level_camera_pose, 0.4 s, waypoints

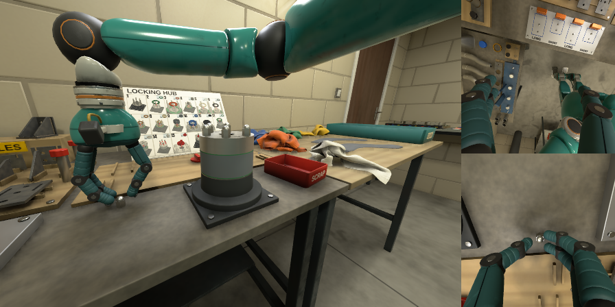R -202 141 255, 0 100 0, -88 0 -47, 17, tips 0 -18 145, 12 17 146, -12 17 147. L -460 -243 -172, 0 100 0, 77 0 64, 126, tips 0 75 145, 12 -74 147, -12 -74 147. Base. Head -40 15. Camera 1020, 0 26 97, 100 0 0
R449535314500600500412500453017t500500500i500500500m500500500 L385439207500600500577500564126t500500500i500500500m500500500 B500500500 E500500

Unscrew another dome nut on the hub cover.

R456516315500600500400500504017t500501500
